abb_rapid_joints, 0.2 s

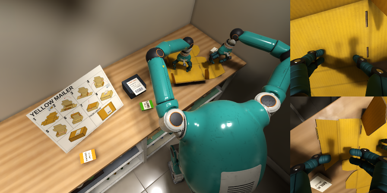R joints 122 79 -83 99 110 -80 -42, 538 -223 64, 0 19 -98, 3 98 19, 40, tips 0 -25 126, 12 32 131, -12 32 131. L joints 140 39 -108 79 -63 70 133, 565 13 19, 1 -1 -100, 30 95 -1, 73, tips 0 45 145, 12 -44 146, -12 -45 147. Torso joints 325. Base. Camera -214 411 976, 52 -9 -85, -17 -98 0
T_ROB_R: MoveAbsJ [121.7,79.4,-82.5,99.2,110.0,-79.8,-42.3], vmax, fine, tool0;
T_ROB_R: g_MoveTo 39.7;
T_ROB_R: Set_thumb [0.0,-25.1,126.3];
T_ROB_R: Set_index [11.5,31.6,130.7];
T_ROB_R: Set_middle [-11.5,31.9,131.0];
T_ROB_L: MoveAbsJ [139.6,38.7,-107.6,78.9,-62.8,70.1,133.1], vmax, fine, tool0;
T_ROB_L: g_MoveTo 72.5;
T_ROB_L: Set_thumb [0.0,45.1,145.2];
T_ROB_L: Set_index [11.5,-44.3,146.3];
T_ROB_L: Set_middle [-11.5,-44.7,146.5];
Set_torso [325.3];
Set_base [0.0,0.0,0.0];

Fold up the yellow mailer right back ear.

T_ROB_R: MoveAbsJ [121.2,78.5,-81.7,93.4,110.9,-81.7,-46.9], vmax, fine, tool0;
T_ROB_R: g_MoveTo 38.3;
T_ROB_R: Set_thumb [0.0,-25.1,129.3];
T_ROB_R: Set_index [11.5,31.9,130.8];
T_ROB_R: Set_middle [-11.5,31.4,131.0];
T_ROB_L: MoveAbsJ [138.1,38.0,-108.4,78.6,-63.5,68.9,133.0], vmax, fine, tool0;
T_ROB_L: g_MoveTo 78.4;
T_ROB_L: Set_thumb [0.0,45.9,146.4];
T_ROB_L: Set_index [11.5,-50.3,147.3];
T_ROB_L: Set_middle [-11.5,-48.5,147.7];
Set_base [0.0,0.2,0.0];
